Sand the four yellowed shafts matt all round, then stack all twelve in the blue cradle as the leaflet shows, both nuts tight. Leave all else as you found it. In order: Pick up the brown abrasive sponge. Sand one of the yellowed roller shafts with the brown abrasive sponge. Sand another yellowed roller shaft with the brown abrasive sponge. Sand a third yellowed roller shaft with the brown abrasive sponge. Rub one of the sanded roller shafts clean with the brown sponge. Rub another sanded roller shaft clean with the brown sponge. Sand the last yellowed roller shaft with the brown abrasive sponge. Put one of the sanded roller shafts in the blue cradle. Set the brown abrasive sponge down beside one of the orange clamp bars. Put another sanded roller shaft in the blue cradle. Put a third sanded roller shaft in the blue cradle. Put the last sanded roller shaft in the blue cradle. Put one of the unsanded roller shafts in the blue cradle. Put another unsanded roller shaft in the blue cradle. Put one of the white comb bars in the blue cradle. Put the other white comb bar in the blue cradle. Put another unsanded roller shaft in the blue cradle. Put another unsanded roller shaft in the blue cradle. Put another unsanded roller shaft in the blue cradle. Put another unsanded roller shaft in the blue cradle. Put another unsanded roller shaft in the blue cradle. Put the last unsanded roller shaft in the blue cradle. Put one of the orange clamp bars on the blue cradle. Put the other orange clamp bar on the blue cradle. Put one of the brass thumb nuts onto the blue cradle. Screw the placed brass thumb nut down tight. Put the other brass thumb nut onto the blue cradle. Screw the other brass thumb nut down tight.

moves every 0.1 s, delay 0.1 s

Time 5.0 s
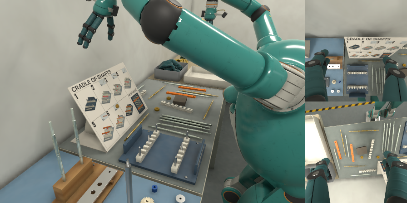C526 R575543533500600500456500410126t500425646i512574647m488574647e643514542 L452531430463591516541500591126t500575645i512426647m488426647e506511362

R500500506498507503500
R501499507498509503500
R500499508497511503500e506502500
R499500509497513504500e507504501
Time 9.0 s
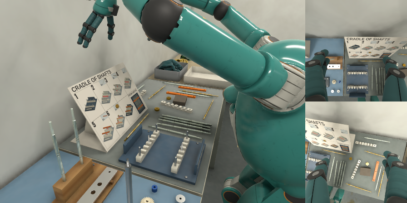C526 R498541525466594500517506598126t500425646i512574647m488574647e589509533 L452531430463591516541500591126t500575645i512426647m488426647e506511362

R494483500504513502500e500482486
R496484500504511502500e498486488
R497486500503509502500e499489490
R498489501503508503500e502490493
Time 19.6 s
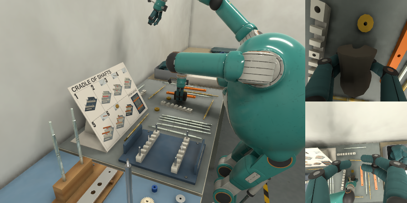C526 R498532566462591515537500593020t500481629i512518631m488518631e591499569 L543637534500600500527500596022t500522644i512483646m488483646e526560464

R501538497504485493500 L500484500i500501500
R501551496505479491500 L495478495t500499500
R501557496505476490500e493518509 L483475483501500501500t500499500m500501500
R501559495505475490500 L471475471501500503500
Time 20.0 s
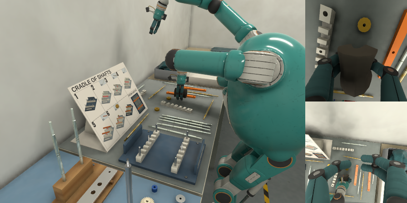C526 R499550565469594513511491599020t500481629i512518631m488518631e589506573 L542629532499600500527500596026t500525645i512481646m488482646e522554459

R501560494505474490500 L463476463501500503500t500499500
R501560495504474490500 L460477460501500503500i500501500e474478456
R501560495503474490500 L460479459501500503500
R501560495502474491500e486523501 L460479460501500504500
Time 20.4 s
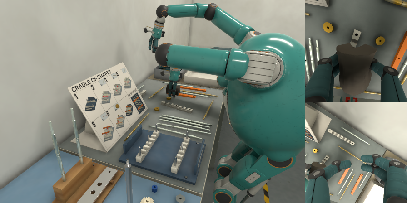C526 R499576562479597509471486595020t500481629i512518631m488518631e584517576 L526619516494600503527499596028t500526646i512481647m488481647e511545441

R501560495502474491500 L459478460501500504500
R501559495501474492500 L460478460501500504500
R502561496500474492500 L460480459501500503500
R502559496500474492500 L459478459501500503500
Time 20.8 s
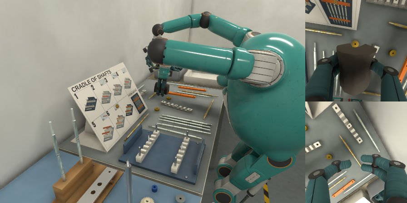C526 R500602560490599504436490576020t500481629i512518631m488518631e577530575 L508609498488599505527498596028t500526646i512481647m488481647e506539419

R501556495499475493500e483532493 L459478459501500504500
R501548496499478494500 L460479459501500504500
R501534497499484496500 L460478460501500504500
R501519499499491498500 L460478460501500504500
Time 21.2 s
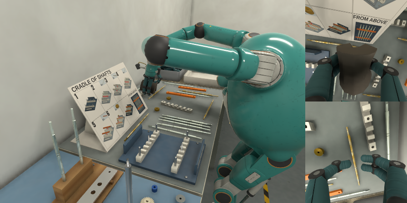C526 R501623558498600501415498552020t500481629i512518631m488518631e572540573 L492601483484598507528498596028t500526646i512481647m488481647e506535404

R500508500500496499500 L460479459501500504500e509488464
L460479460501500503500
L461479462501500504500
L467483467501500503500
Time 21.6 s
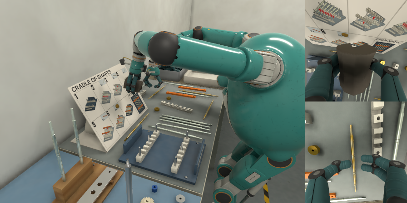C526 R501628558500600500410500544020t500481629i512518631m488518631e570544572 L475591465478597509528497596028t500526646i512481647m488481647e510531388

L477488477501500502500
L486493487
L494497495500499501500
R500500500
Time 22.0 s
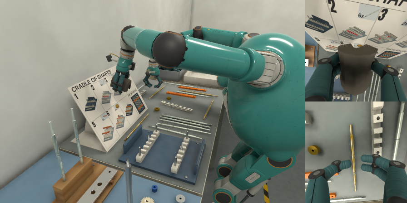C526 R501628558500600500410500544020t500481629i512518631m488518631e570544572 L464586454475596511528497596028t500526646i512481647m488481647e512530381

L500500500500500501500
hold
hold
hold
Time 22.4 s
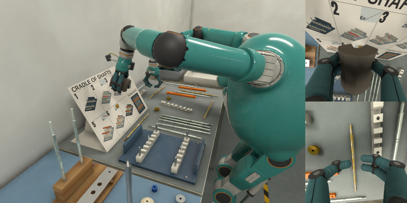C526 R501628558500600500410500544020t500481629i512518631m488518631e570544572 L464586454474596511528497596028t500526646i512481647m488481647e512530381

R502509495
R505518491
R504524493
R501523497
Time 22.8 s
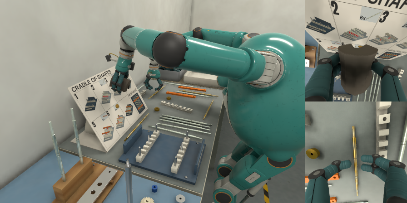C526 R502634555500600500410500544020t500481629i512518631m488518631e570547572 L464586454474596511528497596028t500526646i512481647m488481647e512530381

R501521499
R500516500e497507497
R500511500
R500507500
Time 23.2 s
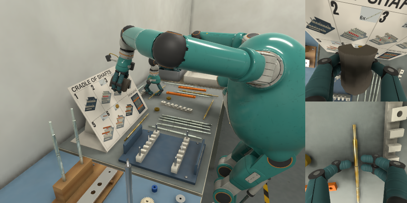C526 R503642555500600500410500544020t500481629i512518631m488518631e568551571 L464586454474596510528497596028t500526646i512481647m488481647e512530381

R500504500
L500500500
hold
Rt500504500i500496500m500496500
Rt500505500i500495500m500495500
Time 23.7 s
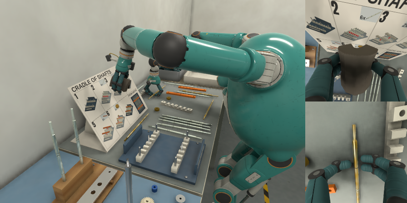C526 R503642555500600500410500545019t500482629i512517630m488517631e568551570 L464586454474596511528497596028t500526646i512481647m488481647e512530381

hold
Ri500495500m500495500
Rt500502501i500496501m500495501
Rt500502501i500496501
